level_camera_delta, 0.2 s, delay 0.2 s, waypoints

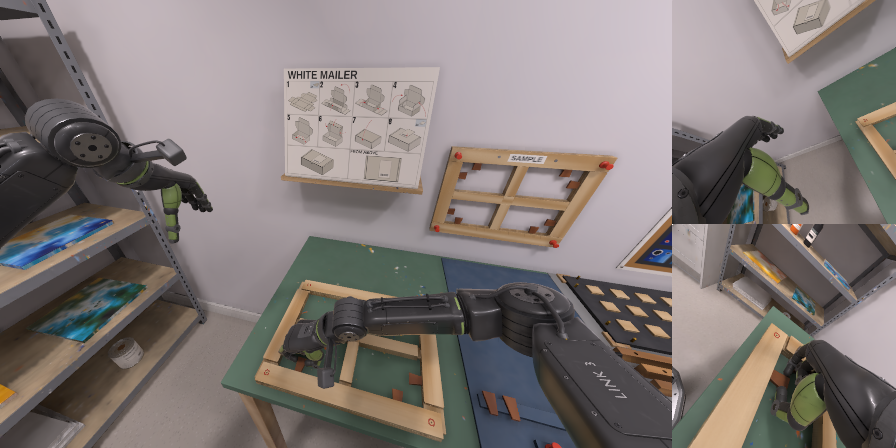R -83 584 279, -3 100 0, -97 -3 25, 9, tips 18 30 106, 18 63 108, 6 45 63, -10 43 56, -22 42 50. L -307 253 405, 0 100 1, -5 1 -100, 96, tips 15 12 123, 21 -106 124, 4 -106 125, -13 -107 122, -28 -104 102. Base. Camera 589, 0 54 84, 100 0 0

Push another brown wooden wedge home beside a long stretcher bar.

R499499498500495501491t500507497i501492496m500500501r500500500l501498501 L500500500499500500500 B500500500
